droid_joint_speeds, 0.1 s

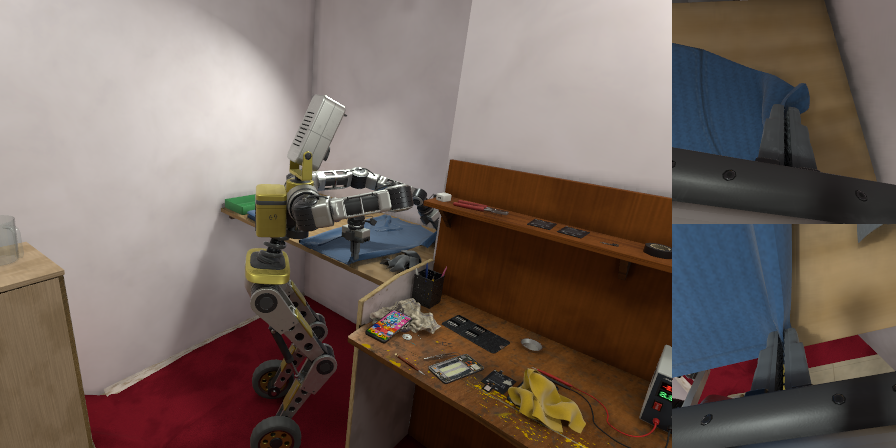R joints 107 15 -109 128 -87 71 -106, 268 -30 862, 3 -4 -100, 58 -81 5, 4. L joints 94 17 -109 52 73 -52 59, 719 176 900, 62 9 -78, 20 -98 5, 3. Torso joints 344. Base. Camera -106 -1462 1492, 19 93 -32, 98 -18 6

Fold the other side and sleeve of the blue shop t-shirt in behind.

[0.05, -0.14, 0.06, -0.05, 0.10, 0.11, 0.08, 0.95, 0.15, 0.40, 0.01, 0.53, -0.11, -0.16, 0.39, 0.98, 0.000, 0.000, 0.000, 0.00]
